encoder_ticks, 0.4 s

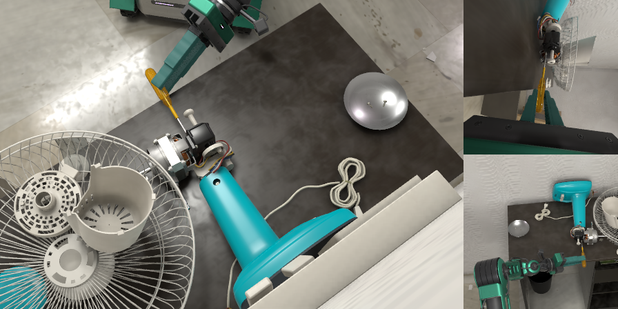R joints -53 57 -15 99 58 -2 -19, 971 159 32, 83 -48 -28, 19 -24 95, 17. Camera 1404 372 901, -34 -6 -94, -17 98 0
1448,2698,1878,3171,2707,2026,1831,17

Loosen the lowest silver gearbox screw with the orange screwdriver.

1423,2757,1854,3153,2765,2004,1847,8
